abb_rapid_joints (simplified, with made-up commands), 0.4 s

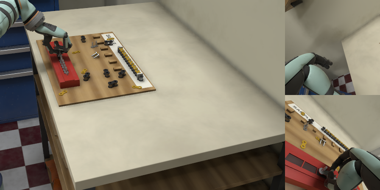R joints -7 72 -2 136 57 -105 117, 368 -425 872, 6 -7 -100, 74 -66 9, 0, tips 15 32 90, 16 46 91, 5 37 55. L joints 131 36 -82 95 121 -102 119, 465 -56 1175, 0 0 -100, -100 0 0, 81, tips 13 10 103, 18 -89 104, 3 -90 105. Torso joints 227. Camera -212 -1378 1426, 59 60 -54, 73 -69 4
T_ROB_R: MoveAbsJ [-6.7,71.9,-1.9,135.9,57.1,-105.2,117.3], v10, fine, tool0;
T_ROB_R: g_MoveTo 0.0;
T_ROB_R: Set_thumb [14.9,32.4,90.0];
T_ROB_R: Set_index [16.2,45.9,91.1];
T_ROB_R: Set_middle [5.3,36.7,55.1];
T_ROB_L: MoveAbsJ [131.4,36.3,-82.4,94.8,120.5,-102.1,119.2], v10, fine, tool0;
T_ROB_L: g_MoveTo 80.6;
T_ROB_L: Set_thumb [12.7,10.3,103.3];
T_ROB_L: Set_index [17.8,-89.0,104.3];
T_ROB_L: Set_middle [3.4,-89.5,105.3];
Set_torso [227.4];

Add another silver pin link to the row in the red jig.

T_ROB_R: MoveAbsJ [-9.2,70.9,-1.2,135.6,53.1,-100.9,115.8], v30, fine, tool0;
T_ROB_R: Set_thumb [15.5,35.1,88.4];
T_ROB_R: Set_index [15.7,43.3,90.2];
T_ROB_R: Set_middle [5.3,36.8,55.0];
T_ROB_L: MoveAbsJ [131.4,36.3,-82.4,94.7,120.5,-102.1,119.1], v10, fine, tool0;
